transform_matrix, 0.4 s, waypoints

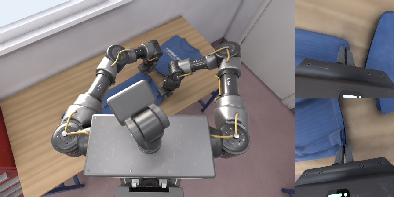R 430 -78 41, 8 18 -98, 54 -83 -11, 6. L 609 39 41, 16 20 -97, 55 -83 -8, 4. Base. Camera -33 -6 1021, 41 2 -91, 1 -100 -2
right matrix: 0.838 0.540 0.075 0.430 0.522 -0.834 0.179 -0.078 0.159 -0.111 -0.981 0.041; gripper: 0.006
left matrix: 0.822 0.547 0.161 0.609 0.516 -0.834 0.196 0.039 0.241 -0.078 -0.967 0.041; gripper: 0.004
base: 0.000 0.000 0.000

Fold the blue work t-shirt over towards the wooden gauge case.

right matrix: 0.843 0.538 0.001 0.422 0.527 -0.828 0.191 -0.067 0.104 -0.160 -0.982 0.092; gripper: 0.007
left matrix: 0.828 0.544 0.137 0.601 0.524 -0.837 0.156 0.051 0.199 -0.057 -0.978 0.091; gripper: 0.000
